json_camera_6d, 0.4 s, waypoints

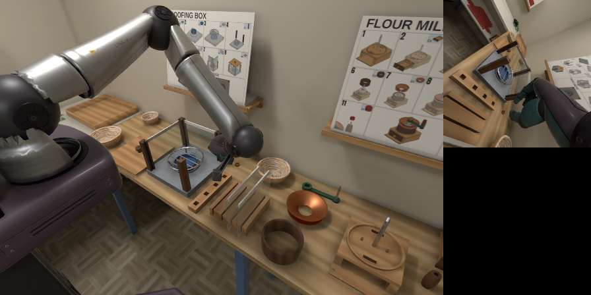R 12 40 790, 23 45 86, -77 -45 45, 7, tips 15 31 124, 16 62 125, 6 43 74, -10 40 66, -21 39 60. Base. Camera 702, -6 -81 -59
{"arm": {"position": [0.012, 0.040, 0.790], "rotation": [-0.592, 0.769, -0.241, -0.771, -0.454, 0.446], "gripper": 0.007, "thumb": [0.015, 0.031, 0.124], "index": [0.016, 0.062, 0.125], "middle": [0.006, 0.043, 0.074], "ring": [-0.010, 0.040, 0.066], "little": [-0.021, 0.039, 0.060]}, "base": [0.000, 0.000, 0.000]}

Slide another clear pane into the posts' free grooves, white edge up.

{"arm": {"position": [0.072, 0.086, 0.754], "rotation": [-0.590, 0.770, -0.243, -0.773, -0.452, 0.446], "gripper": 0.007, "thumb": [0.015, 0.031, 0.124], "index": [0.016, 0.062, 0.125], "middle": [0.006, 0.043, 0.074], "ring": [-0.010, 0.040, 0.066], "little": [-0.021, 0.039, 0.060]}, "base": [0.000, 0.000, 0.000]}
